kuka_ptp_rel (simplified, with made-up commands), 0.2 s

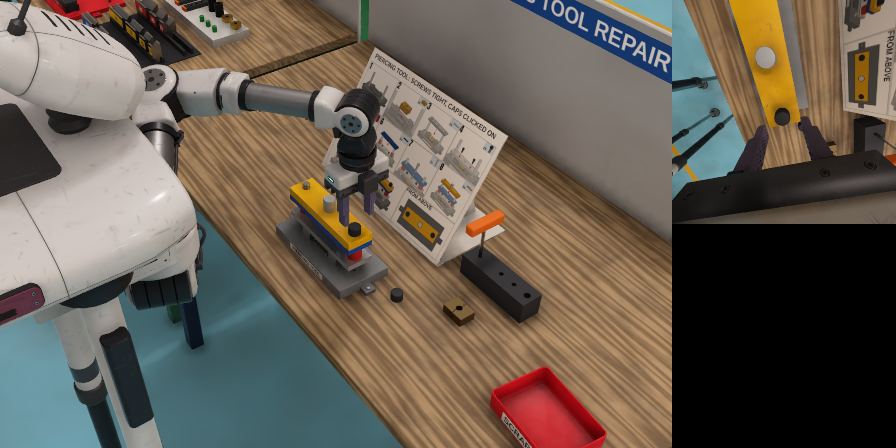R joints -68 104 80 120 73 91 37, 643 41 172, 1 0 -100, 100 0 1, 46. Torso joints 661. Base. Camera -26 -871 1140, 42 62 -66, 82 -57 -1

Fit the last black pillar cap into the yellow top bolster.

PTP_REL {A1 2.06, A2 0.32, A3 0.34, A4 -0.53, A5 -0.10, A6 -0.26, A7 -1.48}
